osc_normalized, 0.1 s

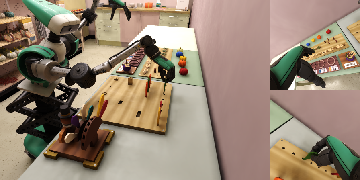R 777 -268 92, 4 -2 -100, 96 -29 4, 1, tips 15 39 124, 23 54 125, 6 56 124, -10 40 61, -21 40 55. L 519 196 312, 0 0 -100, -100 0 0, 96, tips 15 12 123, 21 -106 124, 4 -106 125, -13 -107 122, -28 -104 102. Base. Camera 602 -1051 502, 2 86 -52, 100 -1 2

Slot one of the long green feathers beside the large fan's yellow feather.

[-0.071, -0.069, 0.047, -0.047, 0.018, 0.007, 1.00, 0.000, 0.000, 0.000, 0.000, 0.000, 0.000, 0.000, 0.000, 0.000, 0.000, 0.000, 0.000, 0.000, 0.000, 0.000, 0.000, 0.000, 0.000, 0.000, 0.000, 0.000, -1.00, 0.000, 0.000, 0.000, 0.000, 0.000, 0.000, 0.000, 0.000, 0.000, 0.000, 0.000, 0.000, 0.000, 0.000, 0.000, 0.000, 0.000, 0.000]
